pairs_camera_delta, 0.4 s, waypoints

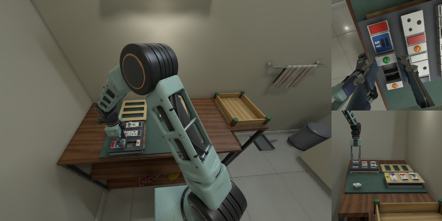R -263 186 679, 0 71 70, -8 -70 71, 43. Base. Camera 709, 0 -71 -70

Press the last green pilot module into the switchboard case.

position x=+0 y=+20 z=+20 rotation rx=+0.1 ry=-0.1 rz=+0.0 grip=-11 | base forward=+0 left=+0 turn_left=+0.0
